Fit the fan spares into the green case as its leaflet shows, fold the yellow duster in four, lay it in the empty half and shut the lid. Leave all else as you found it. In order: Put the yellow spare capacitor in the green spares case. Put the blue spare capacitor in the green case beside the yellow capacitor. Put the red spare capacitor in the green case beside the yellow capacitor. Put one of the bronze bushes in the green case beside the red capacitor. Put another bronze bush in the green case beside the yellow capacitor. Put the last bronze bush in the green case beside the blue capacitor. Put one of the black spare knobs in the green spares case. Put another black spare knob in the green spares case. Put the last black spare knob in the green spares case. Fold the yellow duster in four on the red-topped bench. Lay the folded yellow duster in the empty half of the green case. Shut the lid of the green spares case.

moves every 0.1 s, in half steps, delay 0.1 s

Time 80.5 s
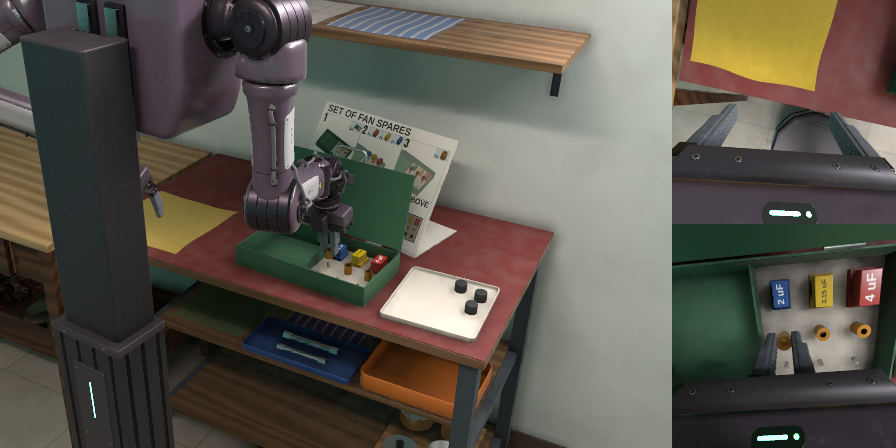C527 R504718629508599515587500450017e479640536 L393698641512593534594500467110e320603579

hold
hold
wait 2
R501502498
R500504497
R500512497
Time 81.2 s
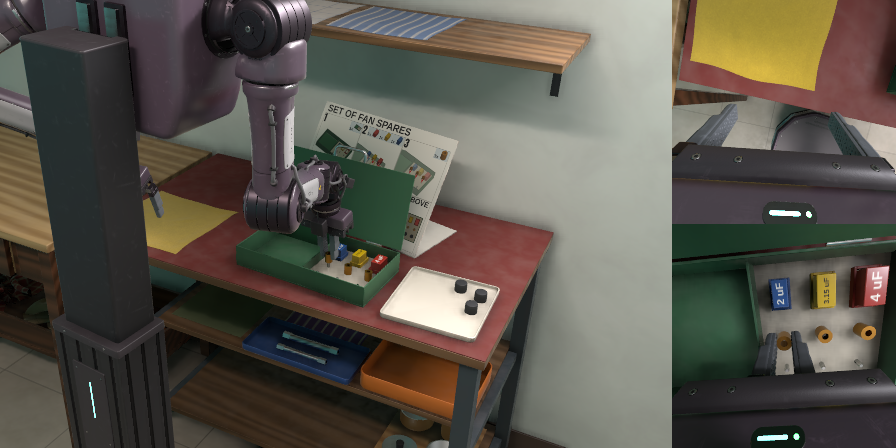C527 R504719629508599515587500450017e479640536 L393698641512593534594500467110e320603579

R500518497
R501518498
R501514498
hold
hold
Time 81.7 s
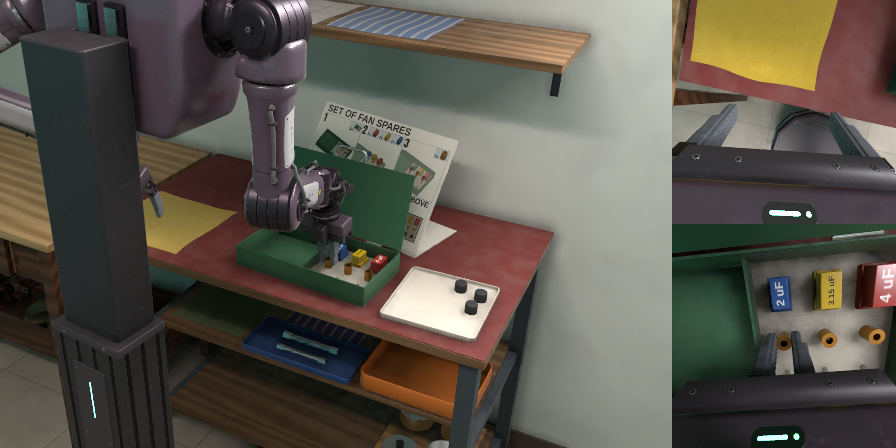C527 R504723629508599515587500450017e479640537 L393698640512593534594500467110e320603579

hold
R501500498
hold
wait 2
R500500497500500500510
R500500497500500500506
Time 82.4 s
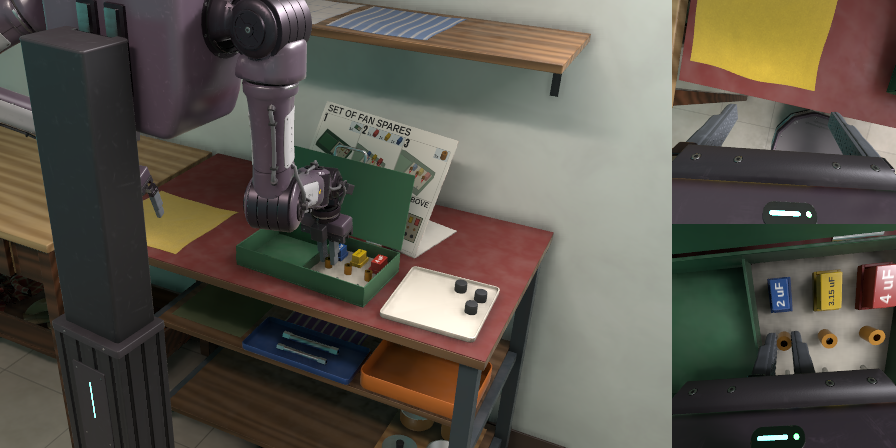C527 R504723629508599515587500450017e479640537 L393698641512593534594500467110e320603579

hold
hold
R501498498
R500484497
R501464496501500498527
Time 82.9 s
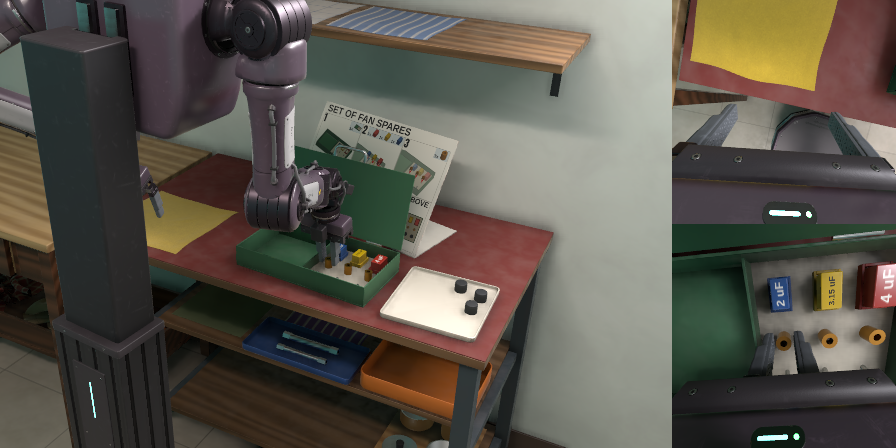C527 R504721629508599515587500450023e479640537 L393698641512593534594500467110e320603579

R512446491
R525434484500502500500
R549452472499504502500
R577482461500508500500
R589502455500508500500
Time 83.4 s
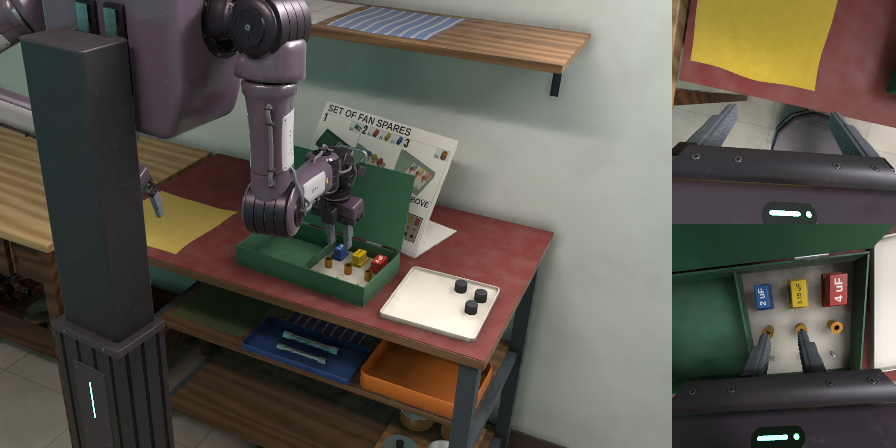C527 R514710623509598515585500447047e479640531 L393698641512593534594500467110e320603579

R592506454500508500500
R593506453500510500500
R592506451500510500500
R590504453500510500500
R592504454500508500500
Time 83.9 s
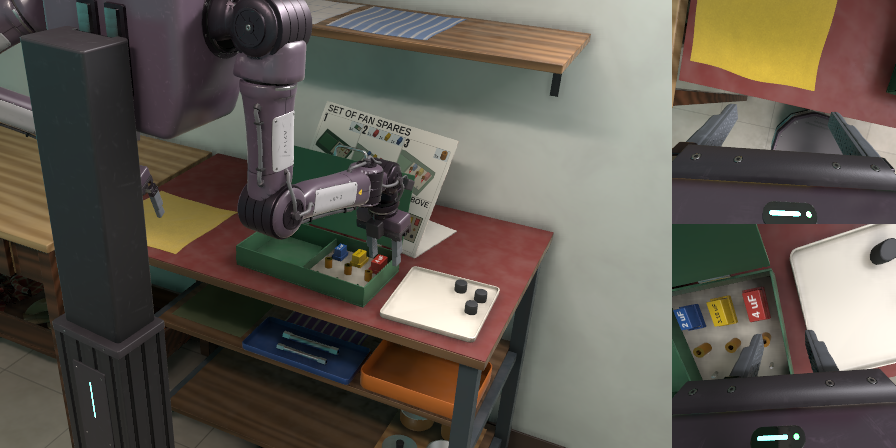C527 R540711611510599514580500440050e479640534 L393698641512593534594500467110e320603579

R591506453500508500500
R591504453501510498500
R592504454501510498500
R592504451500510500500
R588504453500508500500
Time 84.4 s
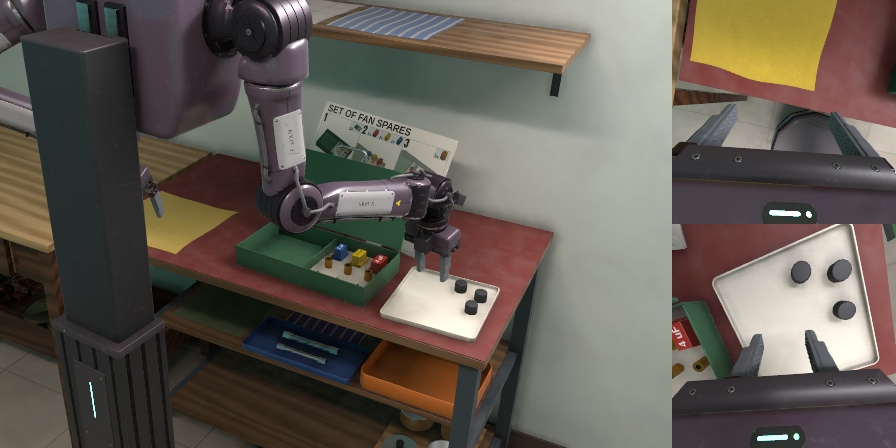C527 R565713598511598513574501433050e488640539 L393698640512593534594500467110e320603579

R582504457498508499500
R565502467498506499500
R546500475500504500500
R525500484500504500500
R508498493
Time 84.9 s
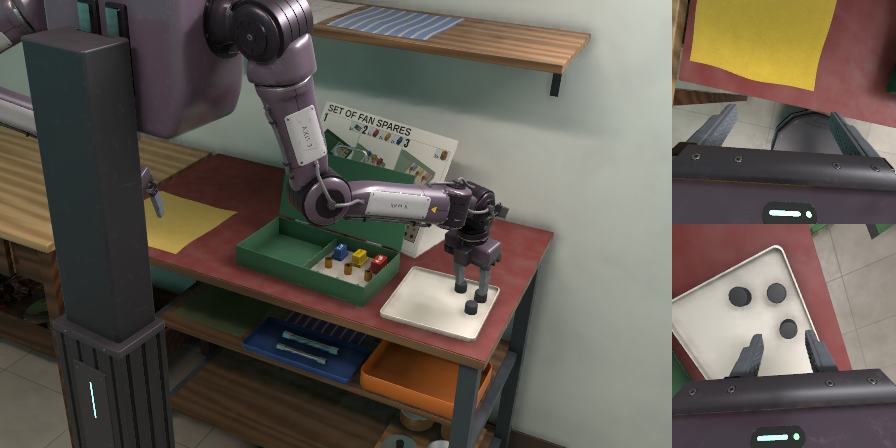C527 R581714590511599512571501430050e498637542 L393698640512593534594500467110e320603579

hold
hold
R498514499
R501530498
R501538498
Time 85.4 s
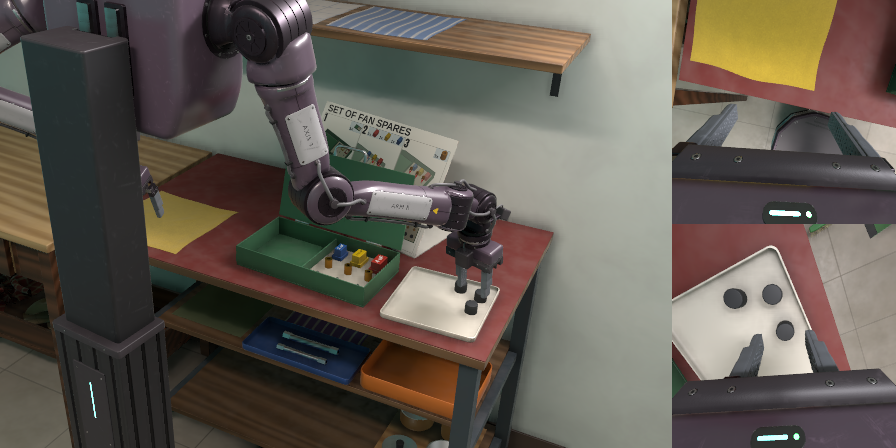C527 R581717590512599512571500429050e499637542 L393698640512593534594500467110e320603579

R500540500500498497500
R498534499
R498524499
R498512499
hold
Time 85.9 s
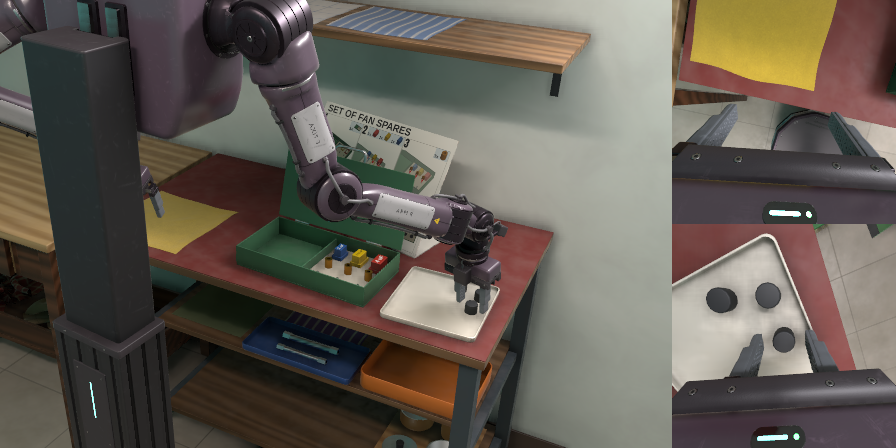C527 R581726590513599512571499430050e502636543 L393698640512593534594500467110e320603579

hold
R498498499500500500460
R497500500502500501460
R497498500502500501460
R498498499500500500500
hold
